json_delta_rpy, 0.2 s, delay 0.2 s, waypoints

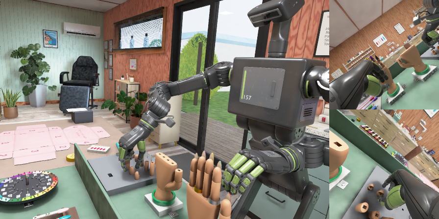R 549 -147 870, 1 0 -100, 100 -4 1, 15, tips 15 26 124, 15 68 126, 6 43 74, -10 40 66, -21 39 59. L 451 177 940, 63 -19 -75, -72 21 -66, 8, tips 15 -36 124, 21 -58 125, 4 -58 125, -12 -58 122, -28 -60 109. Camera 858 461 1218, -57 -80 -21, -82 57 6

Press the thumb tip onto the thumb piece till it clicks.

{"right": {"position": {"x": 0.0, "y": 0.1, "z": -1.9}, "rotation": {"roll": 0.0, "pitch": -0.3, "yaw": 0.0}, "grip": 0.16, "thumb": {"thumb_x": 0.0, "thumb_y": -0.2, "thumb_z": -0.3}, "index": {"index_x": -0.1, "index_y": -0.4, "index_z": 0.0}, "middle": {"middle_x": -0.4, "middle_y": 0.4, "middle_z": -0.6}, "ring": {"ring_x": -0.1, "ring_y": 0.1, "ring_z": 0.0}, "little": {"little_x": 0.2, "little_y": 0.0, "little_z": 0.0}}, "left": {"position": {"x": 0.7, "y": 0.1, "z": -0.3}, "rotation": {"roll": 0.3, "pitch": 0.8, "yaw": 0.0}, "thumb": {"thumb_x": -0.2, "thumb_y": 0.3, "thumb_z": -0.5}, "index": {"index_x": 0.0, "index_y": -0.1, "index_z": 0.0}, "middle": {"middle_x": 0.0, "middle_y": 0.1, "middle_z": 0.6}, "ring": {"ring_x": 0.0, "ring_y": -0.7, "ring_z": -0.1}}}
